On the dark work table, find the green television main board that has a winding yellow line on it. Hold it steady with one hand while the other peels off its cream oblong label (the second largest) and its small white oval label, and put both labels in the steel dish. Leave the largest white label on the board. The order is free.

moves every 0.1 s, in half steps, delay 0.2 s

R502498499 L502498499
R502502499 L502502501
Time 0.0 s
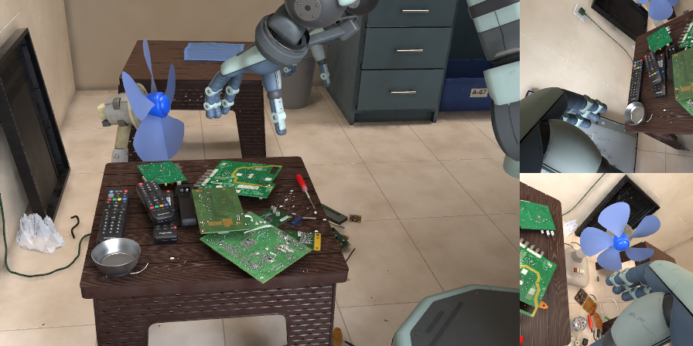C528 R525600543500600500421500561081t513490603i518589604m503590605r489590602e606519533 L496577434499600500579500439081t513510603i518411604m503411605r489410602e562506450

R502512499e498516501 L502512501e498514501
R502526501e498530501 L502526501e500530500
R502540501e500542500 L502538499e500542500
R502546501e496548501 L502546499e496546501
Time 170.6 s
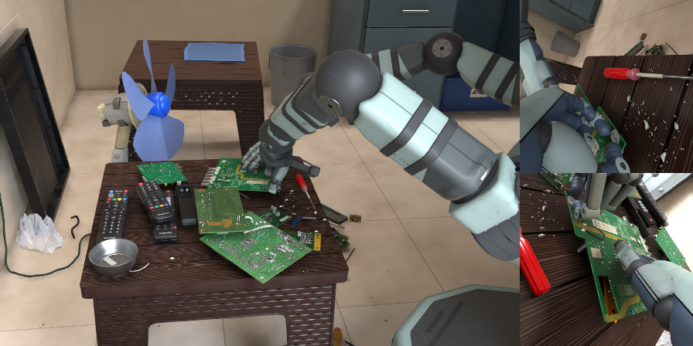C528 R514660556503600496414501449026t547587562i523622580m504629585r485621582e598589554 L509656525481598505476501403004t514473589i515449590m505464556r492466551e530568444

L502502499t500501501i499498501m500500504r500500503
Rm499482515 L502508499t500501501m500500504r500500503
L502510499r500500503
Rm499481515 L502512499i500499501m500500502
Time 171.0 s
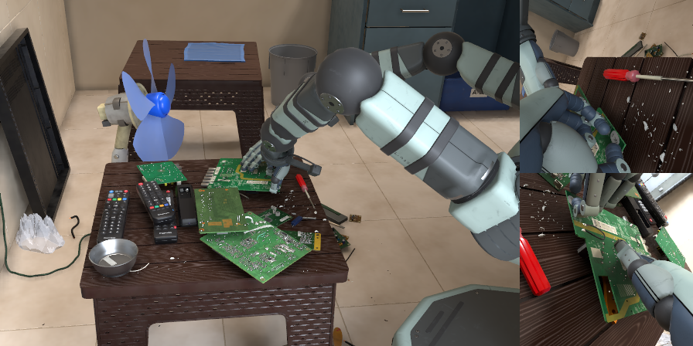C528 R514660556504600496414501449026t547587562i523622580m504629585r485621582e598589554 L510656524481598505476500403005t514474590i515447590m505464559r492466553e530568444

Rm500481515 Lt501501501
Li500499502
Rm500480516 Lt501502502
Li499498503
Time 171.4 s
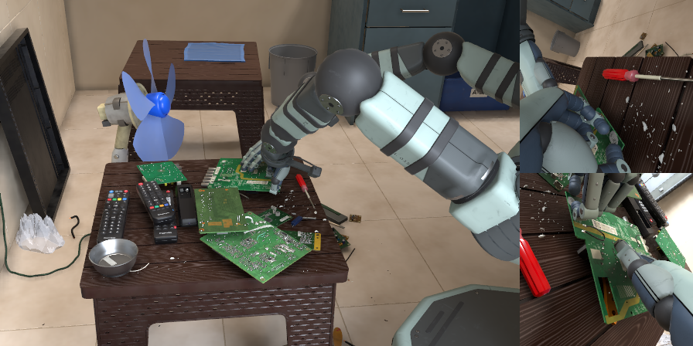C528 R514660555504600496414501449025t547587562i523622580m503628585r485621582e597589554 L510656525481598506476501403006t514474590i515448590m505464562r492466555e529568444

Lt500500501i499499502r500500501
L501512498t500496501i500503502
Rm501480517
Li500504501
Lt501500500i500499500
Rm501481517 Lt501498499i500502499m500500499r500500498
Lt501496498i501504498m500500497
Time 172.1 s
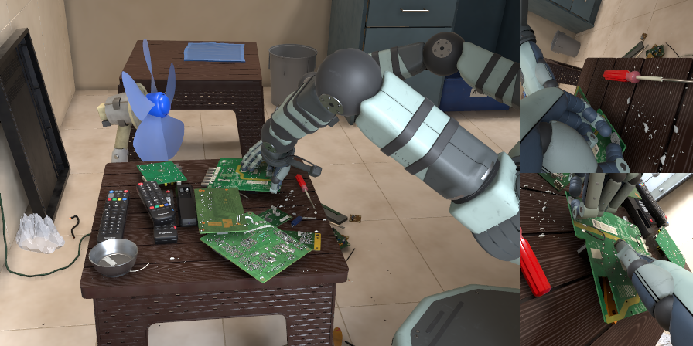C528 R514660556504600496414501449026t547587562i523622580m504629585r485621582e598589554 L510656525481598506476501403003t514472590i515450591m505464562r492466556e530568445

Lr500500497
Rm500480517 Lm500500497
Lm500500497r500500498
hold
Rm500480516 Lm500500497r500500498
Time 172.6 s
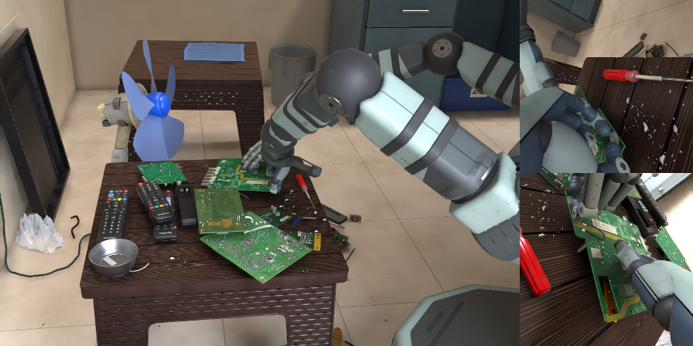C528 R514660556503600496414501450026t547587562i523622580m504629586r485621582e598589554 L510657525481598506476501403003t514472589i515450590m505464557r492466552e529568445

L501506496
Rm500482515 L501502496m500500498r500500498e496504495
Rm500481516 L499498498
L499492498m500499499r500500498
Rm499481516 L499488498t501495498m500499499r500499498
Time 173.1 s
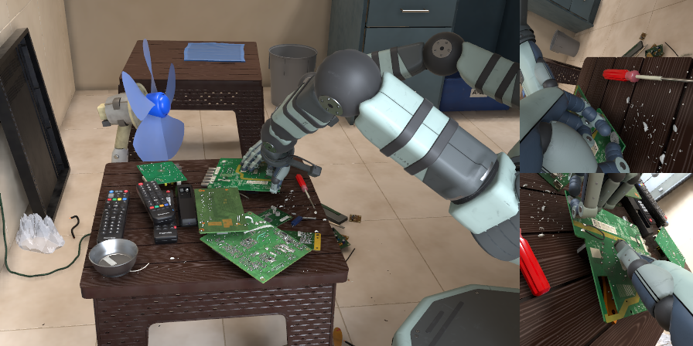C528 R514660556503600496414501449026t547587562i523622580m504629585r485621582e598589554 L510656525481598505476501403003t514472590i515450591m505464554r492466550e529568444

L498488499i500503500m500499499
L496492501t500497500i500502500m500499499
L494492502t499501502i499498502m500501509r500501507
Lt500501501i500499501
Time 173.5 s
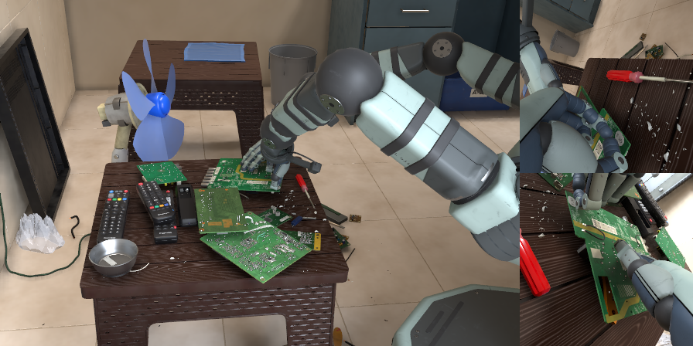C528 R514660556504600496414501449026t547587562i523622580m504629585r485621582e598589554 L509654524481598505476500403000t515468588i516454590m505463553r492465548e530567443

Lt500502502i500498502m500500506r500500506
Lm500500502
Lm500500501r500500501
R500500500500500500500 L500500500
